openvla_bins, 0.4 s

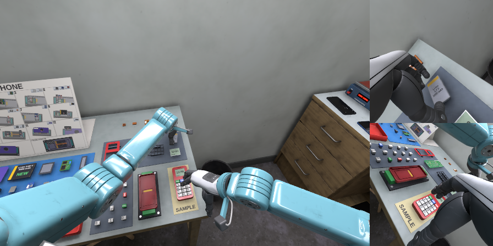R 35 226 549, -17 74 65, -63 -59 51, 96, tips 15 -12 123, 21 106 124, 4 106 125. L -51 61 802, 0 72 69, -1 69 -72, 36, tips 15 -12 112, 15 -82 113, 6 -44 74. Base. Camera 1455, 0 -71 -71

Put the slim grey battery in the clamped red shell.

128 128 128 128 128 128 255 128 128 128 128 128 128 128 128 128 128 134 134 128 128 128 95 128 128 128 128 128 128 128 128 128 128 128 128
